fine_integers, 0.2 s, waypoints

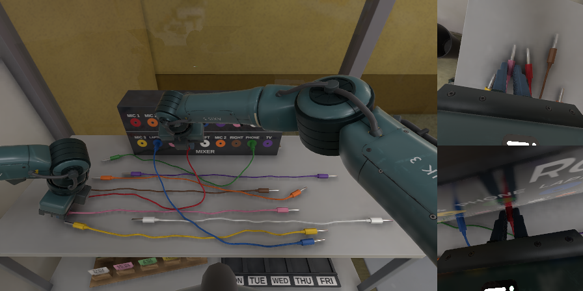R 595 93 863, 46 -2 -89, 0 -100 2, 13. L 399 383 817, 0 48 -88, 100 0 0, 12. Base. Head 0 41. Camera 111 0 1283, 75 0 -66, 0 -100 0
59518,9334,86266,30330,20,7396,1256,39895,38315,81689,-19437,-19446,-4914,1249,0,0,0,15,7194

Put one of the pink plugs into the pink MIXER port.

59339,9322,86249,30306,36,7801,0,40018,38367,82762,-19443,-19443,-4894,21,55,18,3,11,7185
